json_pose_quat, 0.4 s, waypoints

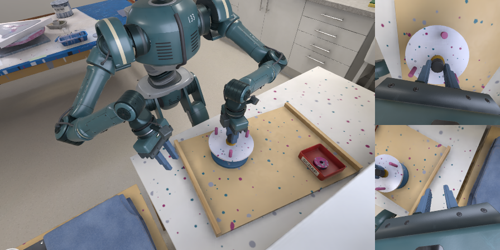R 454 -236 197, 35 24 -91, 54 -84 -1, 31. L 429 24 112, 0 0 -100, 97 -23 0, 31. Base. Camera 809 -357 722, -62 33 -72, 52 85 -6
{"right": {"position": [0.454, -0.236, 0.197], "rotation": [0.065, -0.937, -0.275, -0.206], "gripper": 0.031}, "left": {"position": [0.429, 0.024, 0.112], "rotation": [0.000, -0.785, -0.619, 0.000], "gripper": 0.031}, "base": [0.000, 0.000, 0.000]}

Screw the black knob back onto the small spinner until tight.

{"left": {"rotation": [0.000, -0.921, -0.390, 0.000], "gripper": 0.020}}
